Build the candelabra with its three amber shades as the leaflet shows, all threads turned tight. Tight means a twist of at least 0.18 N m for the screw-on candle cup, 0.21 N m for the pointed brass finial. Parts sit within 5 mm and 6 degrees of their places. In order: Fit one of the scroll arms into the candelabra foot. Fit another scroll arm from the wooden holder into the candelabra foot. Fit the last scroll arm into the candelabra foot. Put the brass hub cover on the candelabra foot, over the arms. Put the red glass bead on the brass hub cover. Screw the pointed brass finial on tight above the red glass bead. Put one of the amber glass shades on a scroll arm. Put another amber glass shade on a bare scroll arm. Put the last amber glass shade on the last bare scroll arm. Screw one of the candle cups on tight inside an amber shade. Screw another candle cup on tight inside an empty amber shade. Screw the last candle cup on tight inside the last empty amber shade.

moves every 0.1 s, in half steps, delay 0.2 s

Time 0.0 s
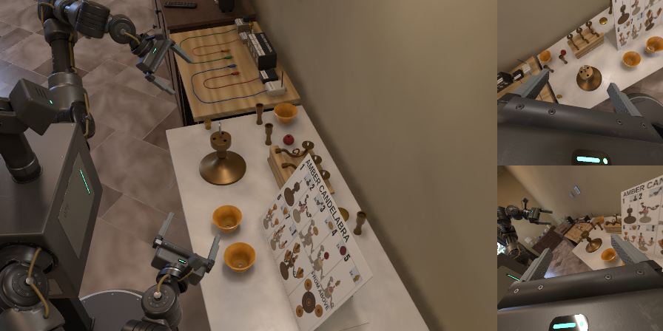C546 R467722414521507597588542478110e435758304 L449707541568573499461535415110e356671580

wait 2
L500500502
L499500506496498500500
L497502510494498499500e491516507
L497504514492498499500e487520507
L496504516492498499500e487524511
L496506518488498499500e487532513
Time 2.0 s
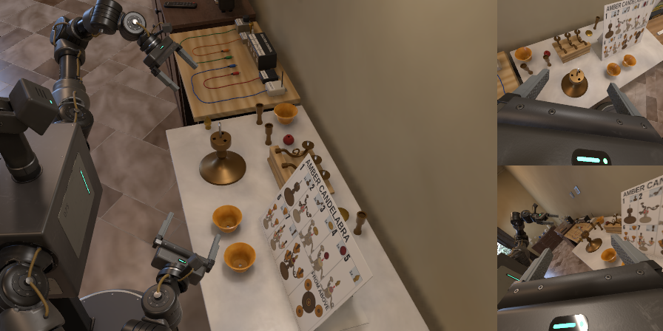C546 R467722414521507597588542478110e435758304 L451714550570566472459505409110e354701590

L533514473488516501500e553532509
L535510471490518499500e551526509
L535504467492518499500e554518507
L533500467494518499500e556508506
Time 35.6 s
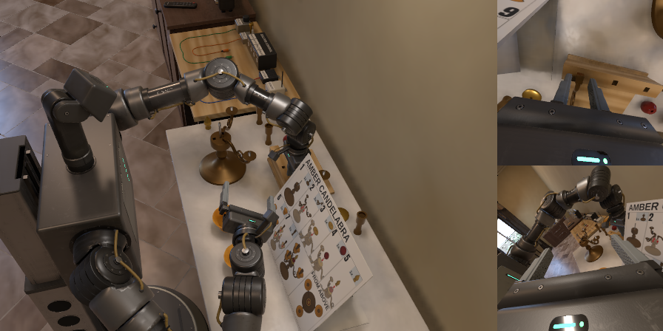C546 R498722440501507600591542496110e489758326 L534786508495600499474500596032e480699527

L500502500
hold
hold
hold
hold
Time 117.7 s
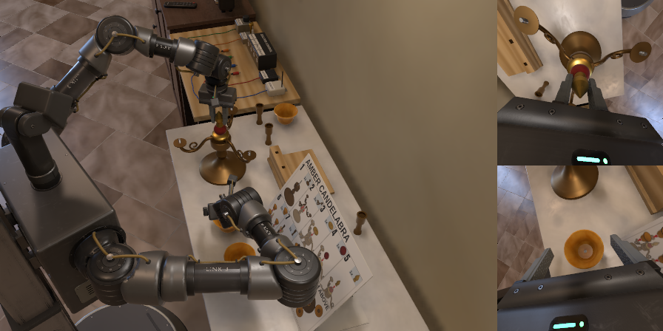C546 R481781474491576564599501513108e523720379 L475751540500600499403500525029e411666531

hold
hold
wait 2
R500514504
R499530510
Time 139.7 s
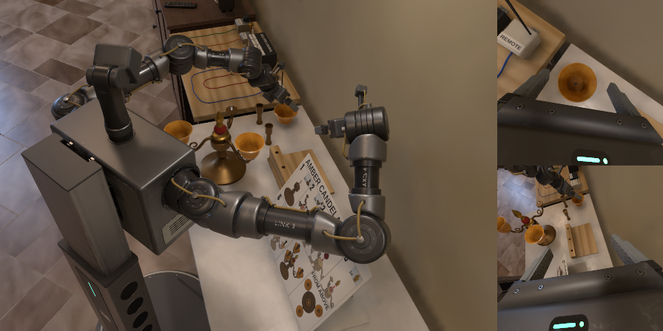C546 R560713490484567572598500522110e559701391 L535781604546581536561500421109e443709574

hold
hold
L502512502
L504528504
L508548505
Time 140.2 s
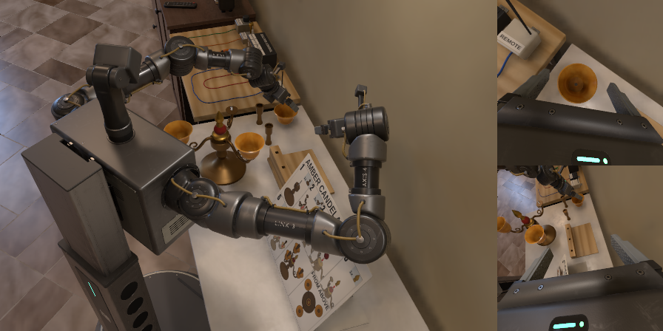C546 R560713490484567572598500522110e559702391 L535782604546581536561500421109e443709573

L508554505
L506550503
L502536502500500498494
L500520500
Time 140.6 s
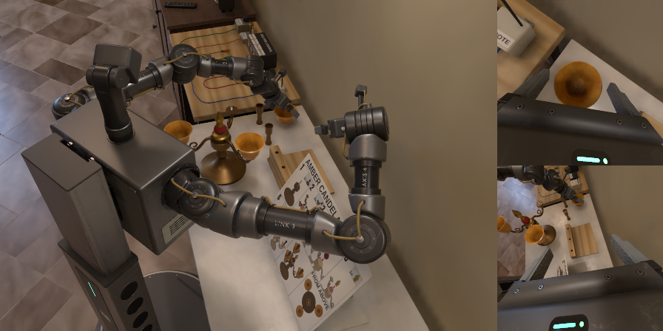C546 R560713490484567572598500522110e559702390 L536790605546581536561500421109e445716572

L500508502500498500494
L500502502502498500494
L500502500502500500494
L500500498500500500494
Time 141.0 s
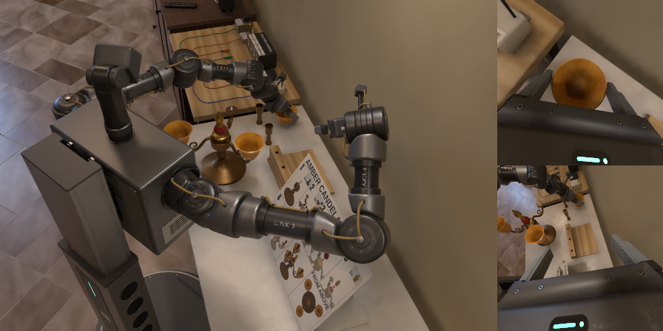C546 R559713490484567572598500522110e559702390 L536795606546581536562500422097e446719571

L498500500498500500494
hold
L498500500500500500494
L500500500
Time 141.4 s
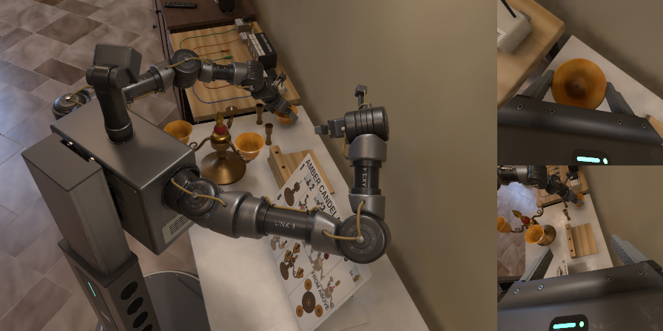C546 R560713490484567572598500522110e559702390 L536795606547581536562500421093e446720571

hold
hold
L500484500
L496464498500502500500
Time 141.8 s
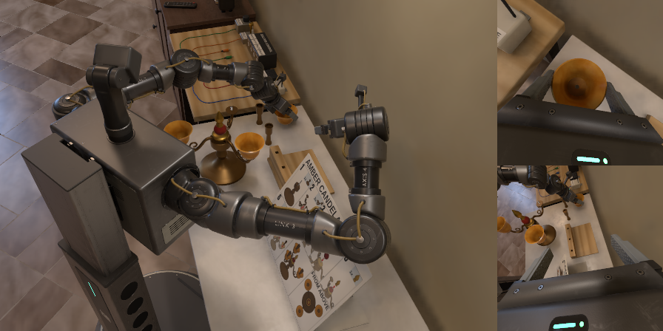C546 R560713490484567572598500522110e559702390 L536795606546581537562500422093e446720571

L490436495500504500500
L481418488500506500500e471430527
L468408479500510500500e454420538
L453408471500514500500e441416544
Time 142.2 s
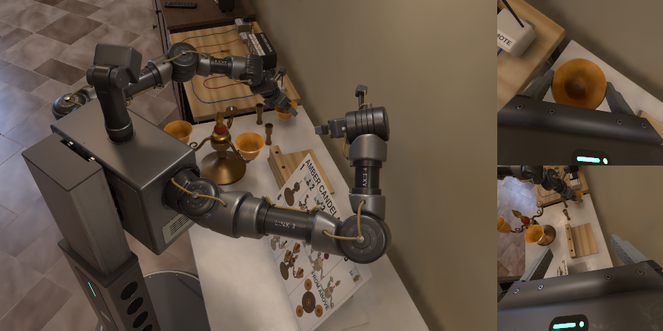C546 R560713490484567572598500522110e559702391 L536789605547581536561500421093e444715573

L439416464500518500500
L430424457500520500500
L422434454498522500500
L421436450498524500500
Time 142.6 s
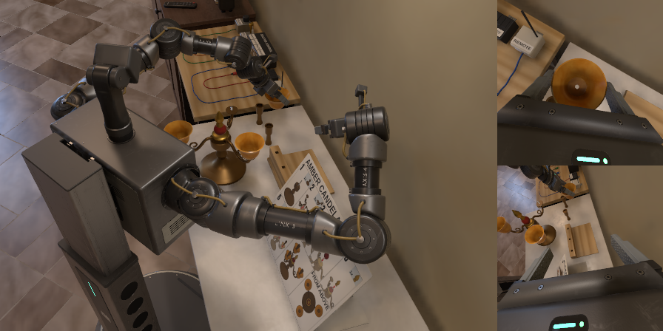C546 R560713490484567572598500522110e559701390 L527771600550580532554500416093e433698581

L419438450500526502500
L419440448500526502500
L421442450500524502500
L422446452498524502500e420458514
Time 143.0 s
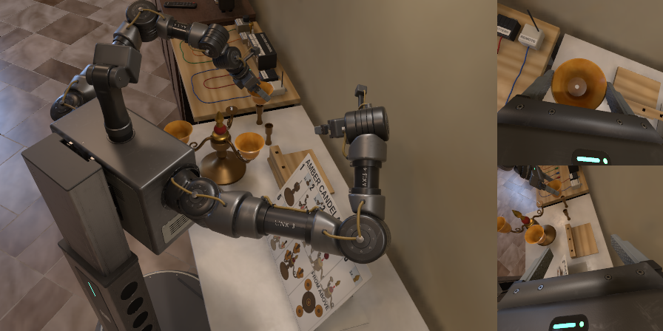C546 R560713490484567572598500522110e559701390 L509756589555580523537501407093e416687590

L428452455498522500500e425462511
L434460459500520500500
L443470464500518500500
L453482469500514502500
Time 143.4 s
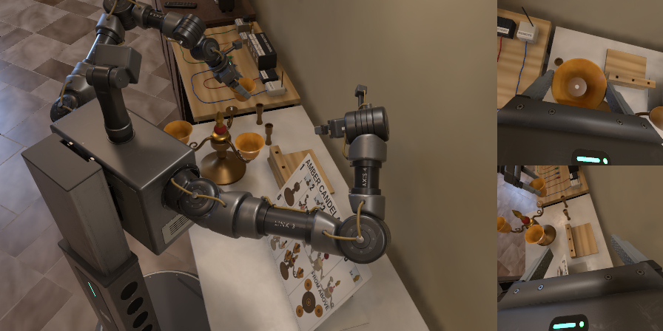C546 R560713490484567572598500522110e559702391 L496747580558580515524500403093e400679593

L470504481498510502500
L483520490
L494524495
L498518498
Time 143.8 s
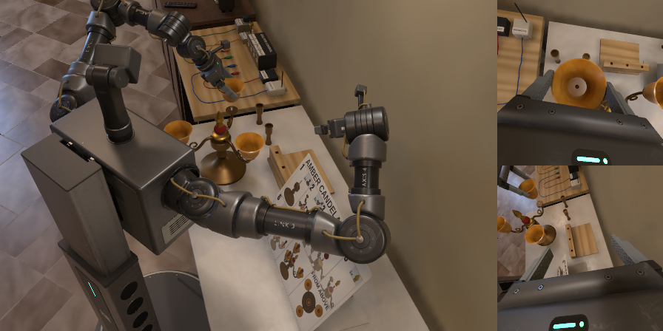C546 R559713490484567572598500522110e559701390 L486744574558581508514500401093e391676594

hold
L500502500
hold
hold
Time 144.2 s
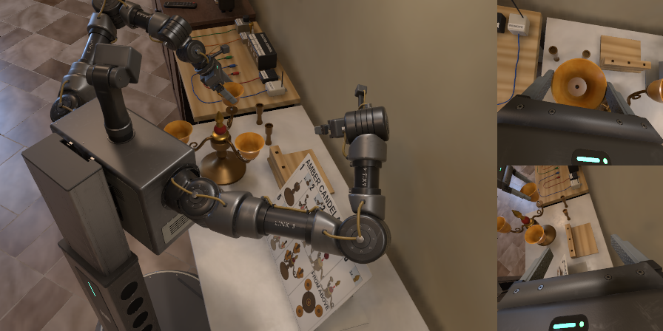C546 R560713490484567572598500522110e559701390 L485747574558581508514500401093e391679595

L500508500
L502516500
L502520500
L502516500
L500512500
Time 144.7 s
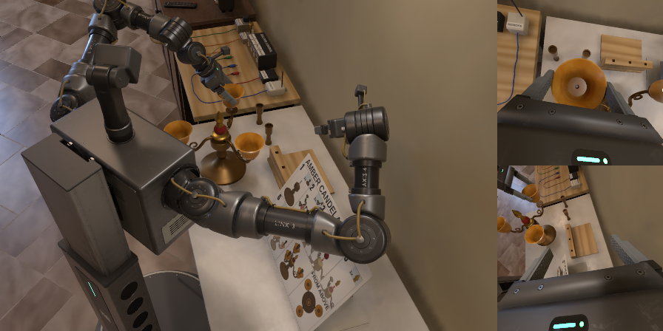C546 R560713490484567572598500522110e559701390 L486749574558581508514500401093e392680596

L500510500
hold
hold
hold
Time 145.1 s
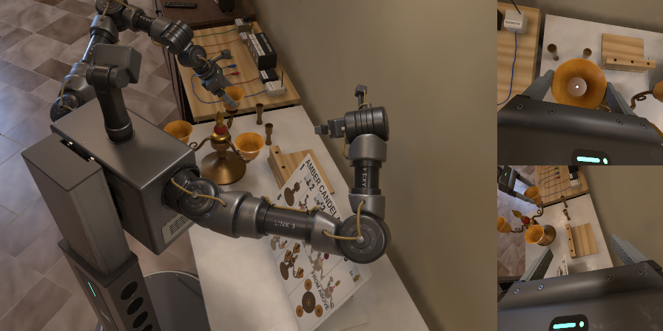C546 R560713490484567572598500522110e559701390 L486752574558581508514500401093e392682596

L500510500
L500518500
L498518500
L500508500500500500517
hold
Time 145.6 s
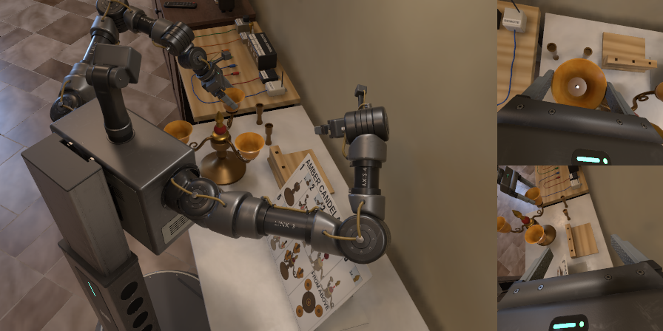C546 R560713490484567572598500522110e559701390 L486753574558581508514500401093e393684597

hold
hold
hold
hold
